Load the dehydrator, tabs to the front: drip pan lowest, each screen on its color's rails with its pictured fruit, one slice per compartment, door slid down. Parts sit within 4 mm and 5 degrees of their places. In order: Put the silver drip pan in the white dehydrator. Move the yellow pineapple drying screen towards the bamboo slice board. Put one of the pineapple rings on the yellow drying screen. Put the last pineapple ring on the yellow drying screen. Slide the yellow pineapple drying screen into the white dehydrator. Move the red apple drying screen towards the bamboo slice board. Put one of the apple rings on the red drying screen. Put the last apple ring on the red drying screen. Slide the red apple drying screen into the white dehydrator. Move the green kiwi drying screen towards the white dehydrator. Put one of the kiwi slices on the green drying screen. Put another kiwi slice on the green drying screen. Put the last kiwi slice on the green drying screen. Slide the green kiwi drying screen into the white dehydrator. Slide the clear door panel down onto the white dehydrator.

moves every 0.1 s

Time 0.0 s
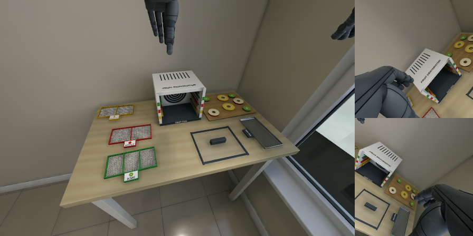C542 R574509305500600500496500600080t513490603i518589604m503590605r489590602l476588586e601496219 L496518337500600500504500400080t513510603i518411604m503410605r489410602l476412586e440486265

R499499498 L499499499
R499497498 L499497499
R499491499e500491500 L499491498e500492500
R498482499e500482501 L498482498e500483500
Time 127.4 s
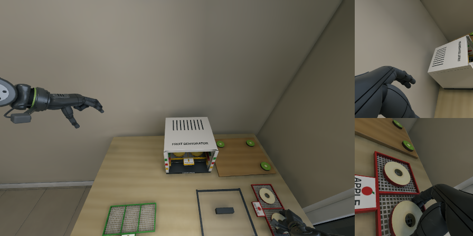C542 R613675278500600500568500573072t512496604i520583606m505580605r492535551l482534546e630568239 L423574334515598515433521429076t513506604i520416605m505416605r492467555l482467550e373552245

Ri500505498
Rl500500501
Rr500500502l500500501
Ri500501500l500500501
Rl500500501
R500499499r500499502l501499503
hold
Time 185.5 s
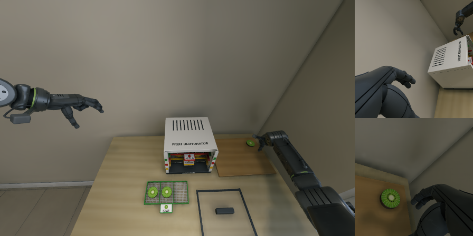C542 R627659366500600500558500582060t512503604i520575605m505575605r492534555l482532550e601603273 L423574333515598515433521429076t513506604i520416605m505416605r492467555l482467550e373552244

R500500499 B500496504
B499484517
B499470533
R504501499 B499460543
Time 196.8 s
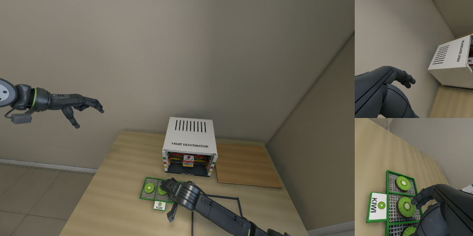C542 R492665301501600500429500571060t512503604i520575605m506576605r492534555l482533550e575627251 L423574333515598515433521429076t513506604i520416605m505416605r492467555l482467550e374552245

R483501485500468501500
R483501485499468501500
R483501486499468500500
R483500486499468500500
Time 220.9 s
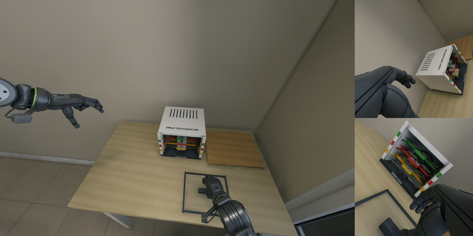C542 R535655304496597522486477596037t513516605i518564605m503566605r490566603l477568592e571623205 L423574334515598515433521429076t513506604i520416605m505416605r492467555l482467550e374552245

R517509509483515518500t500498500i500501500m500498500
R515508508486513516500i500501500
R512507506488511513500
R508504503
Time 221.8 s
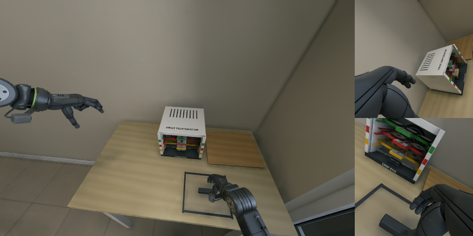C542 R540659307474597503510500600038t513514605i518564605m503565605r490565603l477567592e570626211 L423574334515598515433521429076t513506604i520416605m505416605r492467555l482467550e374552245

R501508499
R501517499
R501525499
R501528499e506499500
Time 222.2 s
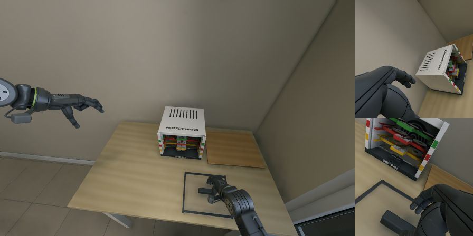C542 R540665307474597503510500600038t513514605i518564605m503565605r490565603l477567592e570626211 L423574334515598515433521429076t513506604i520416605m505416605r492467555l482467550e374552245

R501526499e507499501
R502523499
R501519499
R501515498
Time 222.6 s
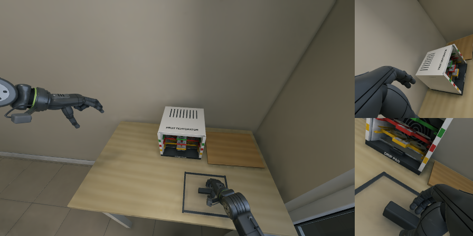C542 R540672307474597503510500600038t513514605i518564605m503565605r490565603l477567592e572625211 L423574334515598515433521429076t513506604i520416605m505416605r492467555l482467550e374552245

R501510498
hold
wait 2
Rt500503500i500497500m500497500r500497500l500498500
Rt500505500i500495500m500495500r500495500l500495500
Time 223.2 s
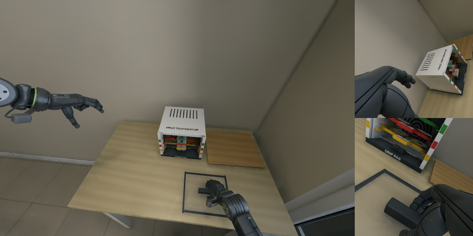C542 R540674307474597503510500600037t513514605i518564605m503564605r490565602l477567592e572625211 L423574334515598515433521429076t513506604i520416605m505416605r492467555l482467550e374552245

Rt500505500i500495500m500495500r500495500
Rt500505500i500495500m500495500r500494500l500495500
Rt500504500i500495500m500495500r500494500l500495500
Rt500504500i500495500m500495500r500494500l500495500
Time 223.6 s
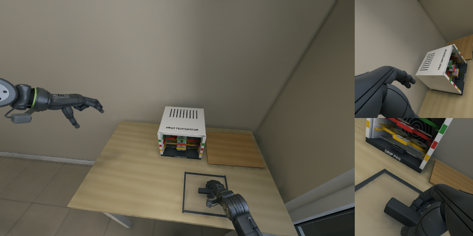C542 R540674307474597503510500600024t513520605i518557605m503557605r490558602l477560592e572625211 L423574334515598515433521429076t513506604i520416605m505416605r492467555l482467550e374552245

Rt500505500i500495500m500495500r500494500l500495500
Rt500505500i500495500m500499500r500494500l500495500
Rt500505500i500495500m500501500r500494500l500495500
Rt500506498i500497499m500498499r500498499l500494500
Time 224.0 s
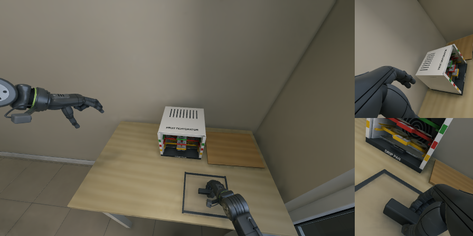C542 R540674307474597503510500600018t513523605i518553606m503554605r490553603l476555592e572625211 L423574334515598515433521429076t513506604i520416605m505416605r492467555l482467550e374552245

Rt501518494i499492497m500495498r500497499
Rt503528488i499487494m500492497r500495498
Rt503529487i499485494m500493497r500496498
Rt503529487m501492497l501499500e518497507
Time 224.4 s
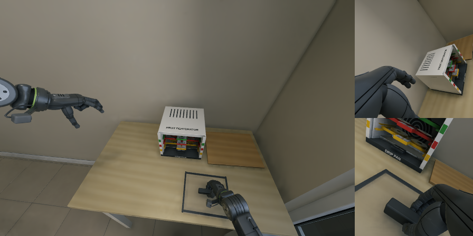C542 R540674307474597503510500600014t513525604i517552605m503553604r489552602l476550592e572625211 L423574334515598515433521429076t513506604i520416605m505416605r492467555l482467550e374552245

R501499500e536493514
Ri500484494e549490521
Re551487526
Re550485529
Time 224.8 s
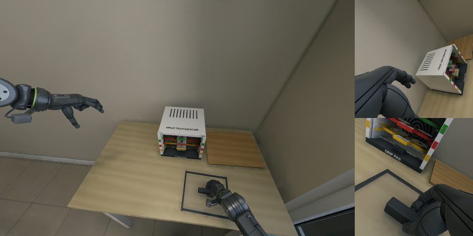C542 R540674307474597503510500600014t514526604i517553605m504553605r489552602l477549592e584623217 L423574334515598515433521429076t513506604i520416605m505416605r492467555l482467550e374552245

R502493498e542484526
R504482499e531485517
R504468501504500500500e520489507
R501456506510500499500e510493499
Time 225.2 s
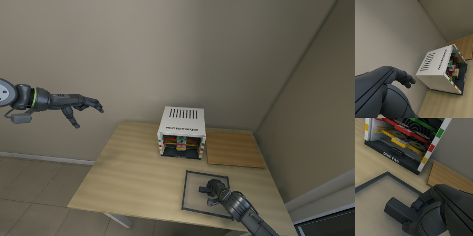C542 R541672307474597503510500600014t514526604i517553605m504553605r489552602l477549592e596618223 L423574334515598515433521429076t513506604i520416605m505416605r492467555l482467550e373552245

R497447510516499498500t501527488m500492497r501497499
R493443513520499497500
R491443515523499497500
R490443516524499498500
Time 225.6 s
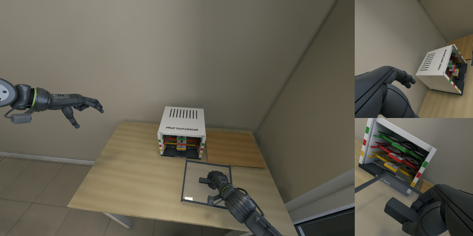C542 R539655311477595520509482598014t514526604i517553605m504552605r490552602l477549592e596618221 L423574334515598515433521429076t513506604i520416605m505416605r492467555l482467550e373552245

R491444516525499498500
R491444516525499498500
R491445515525499497500e487508501
R490445515524499497500e486509505
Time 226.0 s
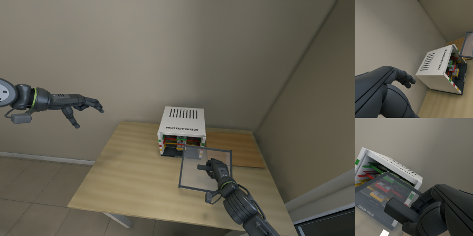C542 R536633319479585548506452588014t514526604i517553605m504552605r490552602l477549592e591620219 L423574334515598515433521429076t513506604i520416605m505416605r492467555l482467550e373552245

R490445516524499497500e485509508
R490445517525499498500e484510510
R490446517525499498500e483510513
R490448518525499498500e482511516
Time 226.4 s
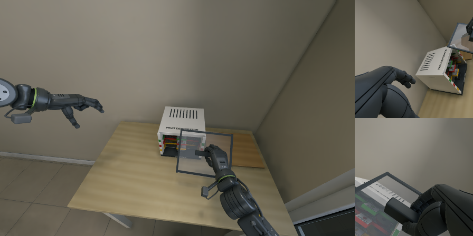C542 R532615325481569569504430571014t514526604i517553605m504552605r490552602l477549592e586623223 L423574334515598515433521429076t513506604i520416605m505416605r492467555l482467550e374552245

R489452520525499497500e478512518
R487458523525499497500e474513520
R485464528525499497500t500527488r500498500e470513524
R483471532524499498500e462513524
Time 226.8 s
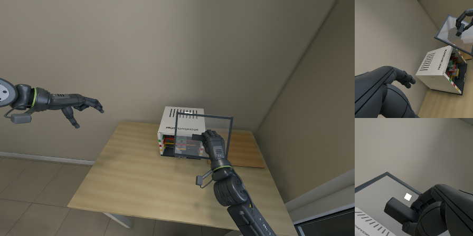C542 R528600334482548586500413549014t514526604i517553605m504552605r490552602l477549592e578627229 L423574334515598515433521429076t513506604i520416605m505416605r492467555l482467550e373552245

R482478533523499498500e455512522
R482484532521499498500r500496499e448510518
R483489530519499498500e450507518
R480496530517499498500e480502533
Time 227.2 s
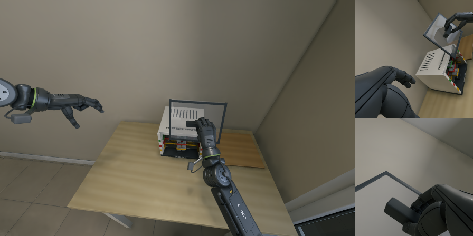C542 R522593345483525595498403525014t513526604i517553605m504553605r489552602l477549592e563631236 L423574333515598515433521429076t513506604i520416605m505416605r492467555l482467550e374552244

R475500531518499498500
R474504525518499497500
R476509515517499498500
R479513504512499499500
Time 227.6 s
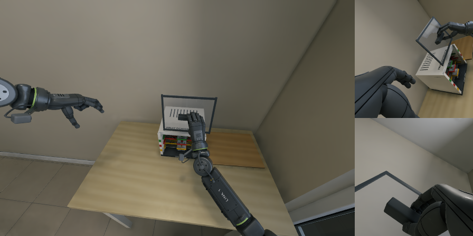C542 R514593354483509598495400509014t513526604i517553605m504553605r489552602l477549592e568628252 L424574333515598515433521429076t513506604i520416605m505416605r492467555l482467550e374552245

R481514497509499499500
R485510495
R492506496
hold
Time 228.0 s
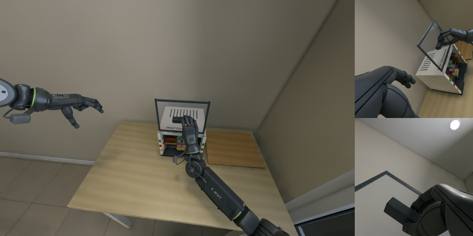C542 R508597354482499598494400498014t513526604i517553605m504553605r489552602l477549592e569627257 L423574333515598515433521429076t513506604i520416605m505416605r492467555l482467550e374552244

hold
hold
hold
R502499498501500499500
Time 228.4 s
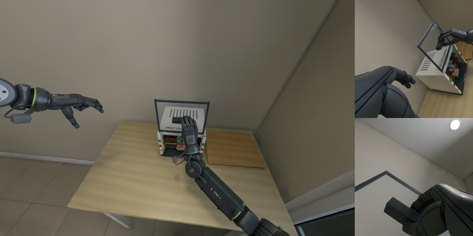C542 R507598354482500598494400499014t513526604i517553605m504553605r489552602l477549592e569627257 L423574333515598515433521429076t513506604i520416605m505416605r492467555l482467550e374552244

R502501498502500498500
R502502499503501498500
R502503500503501498500
Rt499527488r501495499
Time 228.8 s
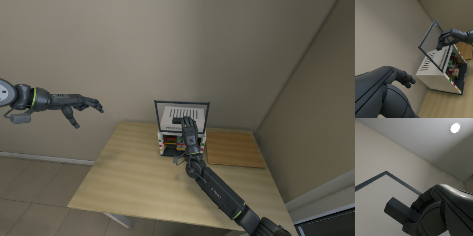C542 R508599354483498598492400496014t513526604i517553605m504553605r489552602l477549592e570627258 L423574333515598515433521429076t513506604i520416605m505416605r492467555l482467550e374552244

R502500499
hold
hold
hold
R501499498
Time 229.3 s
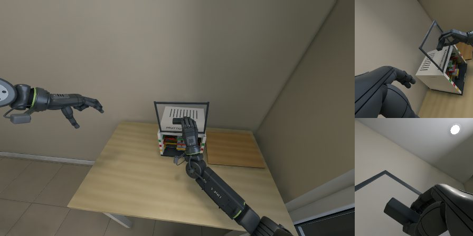C542 R508599354483497598491400496014t512526604i517552605m504553605r490552603l477549592e570627258 L423574333515598515433521429076t513506604i520416605m505416605r492467555l482467550e374552244

R500499498500501502500
hold
hold
hold
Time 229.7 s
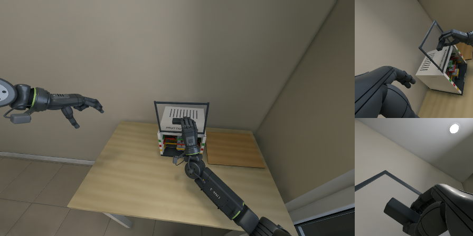C542 R508599354484497599493400496014t512526604i517552605m504552605r490552603l477549592e569627257 L423574333515598515433521429076t513506604i520416605m505416605r492467555l482467550e374552244

hold
R502501499
R502503499
R501505499
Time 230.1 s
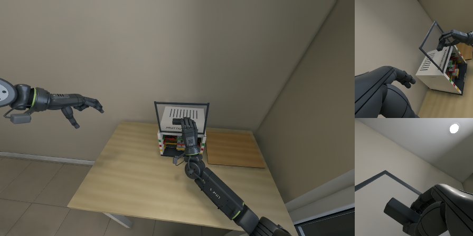C542 R508599354484497599493400496014t512526604i517552605m504552605r490552603l477549592e569627258 L423574333515598515433521429076t513506604i520416605m505416605r492467555l482467550e374552244

R501506499
R501506498501501501500
R502506498
R502506498500500501500t501527489r500494498
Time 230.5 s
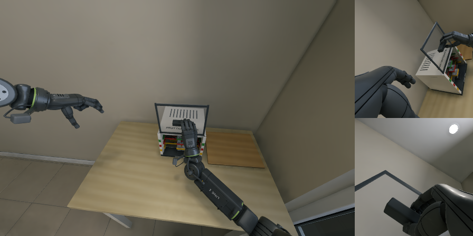C542 R508602354484496599493400495014t512526604i517552605m504552605r490552603l477549592e569627258 L423574333515598515433521429076t513506604i520416605m505416605r492467555l482467550e374552244

R502506499500500501500
R502506499
R502506499500500501500
hold
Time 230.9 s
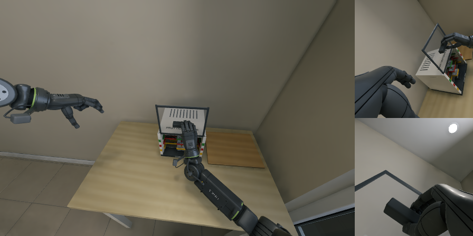C542 R508604354484497599494400496014t513525604i517552605m504552605r489551603l477549592e569627258 L423574333515598515433521429076t513506604i520416605m505416605r492467555l482467550e374552244

R501502499
hold
hold
hold
R502509498
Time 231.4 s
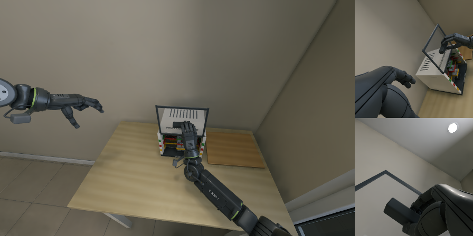C542 R508605354484497599495400496014t513525604i517552605m504552605r489551603l477549592e569627258 L423574333515598515433521429076t513506604i520416605m505416605r492467555l482467550e374552244

R502519498500500501500
R503530499499500501500e496500500
R502535499498500502500
R502540499497500501500
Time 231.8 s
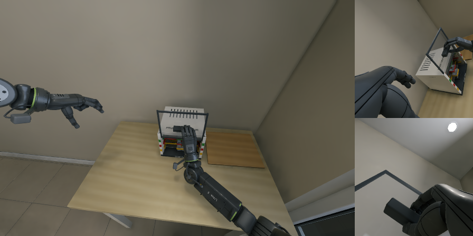C542 R508612354484497599495400496014t513525604i517552605m504552605r489551603l477549592e568627258 L423574333515598515433521429076t513506604i520416605m505416605r492467555l482467550e374552244

R502543499496500501500
R501545499494500501500
R501545499492500501500
R501545499489500501500
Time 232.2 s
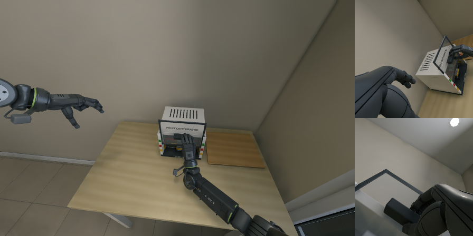C542 R509629354484503599497400502014t512525605i517552605m504552605r489551603l477549592e566627259 L423574333515598515433521429076t513506604i520416605m505416605r492467555l482467550e374552244

R501543498487500501500
R501539498486500502500t501529487i500487495e490503494
R501534498487500502500e491503494
R501526498491500501500e493502496
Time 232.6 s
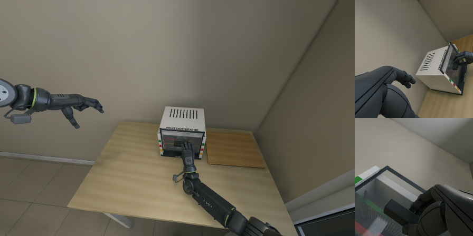C542 R509643354484516597498401516015t512523605i518550605m504551604r489550602l477549592e562628258 L423574333515598515433521429076t513506604i520416605m505416605r492467555l482467550e374552244

R501519498494500500500t502530487m500495498r501497499
R501513498496499500500
R501510498
R501506498i500489496r500499500
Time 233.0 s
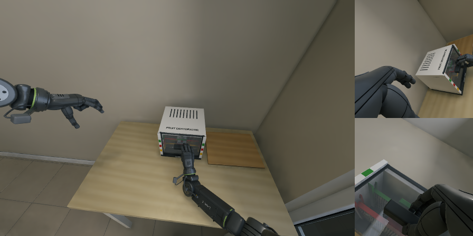C542 R509649354484521596498402521015t512523605i518550604m503551604r490550601l477549592e561628257 L423574333515598515433521429076t513506604i520416605m505416605r492467555l482467550e374552244

hold
Rt503532486r500499500
hold
hold
R501499499500500500500
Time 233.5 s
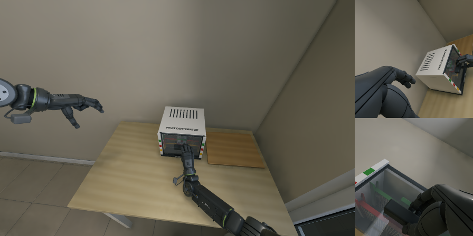C542 R509649354484521596498402521015t512524605i519551605m503551604r490551601l477549592e561628258 L423574333515598515433521429076t513506604i520416605m505416605r492467555l482467550e374552244

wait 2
Rt503530487r500499500
R501499499500500500500
hold
Rt504531486
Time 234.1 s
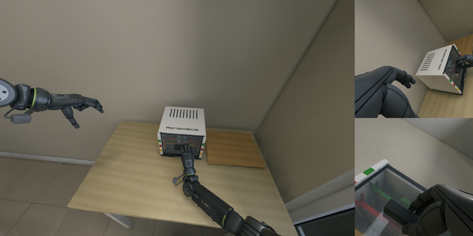C542 R509649354484520597498402520015t512524605i519551605m503551604r490551601l477549592e560628258 L423574333515598515433521429076t513506604i520416605m505416605r492467555l482467550e374552244

hold
Rt502523492i499492497m500496499r500500501
R501500498498499500500t500507498i500498499m500499499r500500501
R501500498497499501500t500499500i500501500m500501500r500501500l500501500
Rt500499500i500501500m500502500r500502500l500502500
Rt500499500i500502500m500502500r500502500l500503500
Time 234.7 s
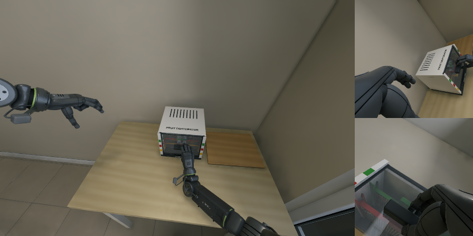C542 R508649354484522596499402522019t512521605i519552605m503553604r490552601l477550592e561628258 L423574333515598515433521429076t513506604i520416605m505416605r492467555l482467550e374552245

Rt500498500i500502500m500502500r500503500l500503500
Rt500494499i500506500m500506500r500505500l500507500
Rt500491499i499512500m500512501r500512500l500512500
Rt500490499i499513500m500513501r500519500l501513500
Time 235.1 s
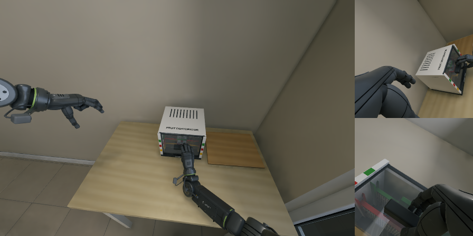C542 R509650354483523596499403523030t512516605i519559605m503559604r490557601l477558592e561628258 L423574333515598515433521429076t513506604i520416605m505416605r492467555l482467550e374552245

Rm500512501r499519500l500511500
Rt500497500m500510501r499515500l500508500
Rr499511500
Rm500506500r499509501
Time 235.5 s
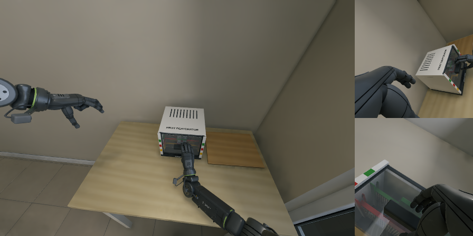C542 R509650354484522596499403522046t512510604i518568605m504569605r490572600l477570592e561628258 L423574334515598515433521429076t513506604i520416605m505416605r492467555l482467550e374552245

Rr499507501
R502499501500500500500m500504501
R503497496r499506502
R504496489m500501501r498505502
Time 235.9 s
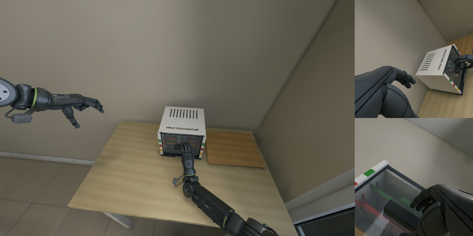C542 R509649354484522596499402522047t512510604i518568605m504573605r490574602l477570592e561628258 L423574334515598515433521429076t513506604i520416605m505416605r492467555l482467550e374552245

R505493481m500499500
R505488474m500496499r500496500
R506479468m500496499r501492499
R506473466m500497500r501492499
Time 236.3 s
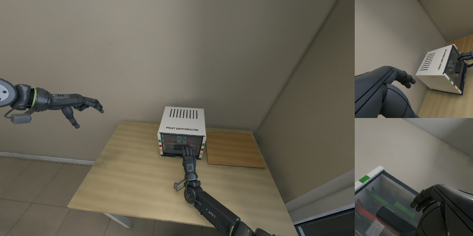C542 R510646346484523596499403523046t512510604i518568605m504570605r489573602l477570592e566629250 L423574333515598515433521429076t513506604i520416605m505416605r492467555l482467550e374552244

R505473470
R504478477
R503487487
R502494494
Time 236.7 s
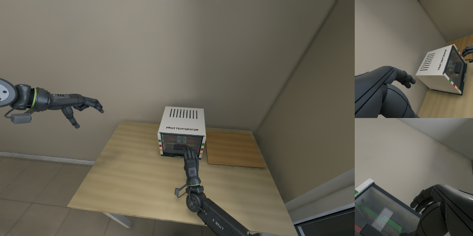C542 R511639339484523596499403523045t512510604i518568605m504569605r489569602l477570592e572629242 L423574334515598515433521429076t513506604i520416605m505416605r492467555l482467550e374552245

hold
hold
hold
hold
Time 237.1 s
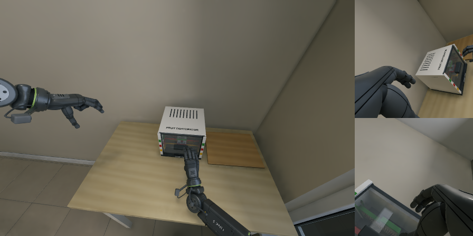C542 R511638338484522596499403523045t512510604i518568605m504569605r489569602l477570592e572629242 L423574333515598515433521429076t513506604i520416605m505416605r492467555l482467550e374552245

hold
R501499499
hold
hold
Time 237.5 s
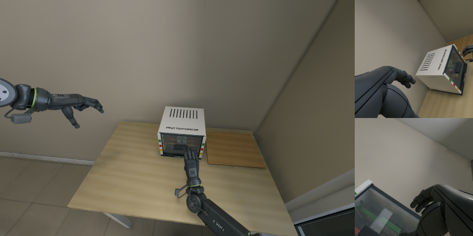C542 R511638338484522596499403522045t512510604i518568605m504569605r489569602l477570592e572629242 L423574333515598515433521429076t513506604i520416605m505416605r492467555l482467550e374552245

hold
hold
hold
hold
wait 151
done
